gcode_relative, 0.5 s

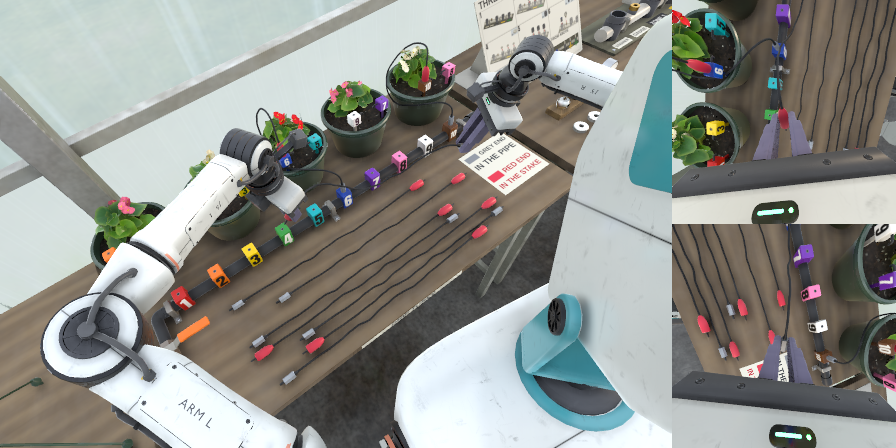R 574 -296 143, 26 17 -95, 95 -22 22, 13. L 561 157 186, 23 -14 -96, -89 -44 -15, 17. Base. Camera 72 192 813, 54 -14 -83, -41 -90 -12

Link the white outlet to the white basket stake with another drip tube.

T1 G91 G1 X49.2 Y8.0 Z49.0 A17.8 B-5.3 C-10.5 S0.2
T2 G91 G1 X79.1 Y-75.4 Z48.5 A-15.7 B-8.4 C7.8 S0.0
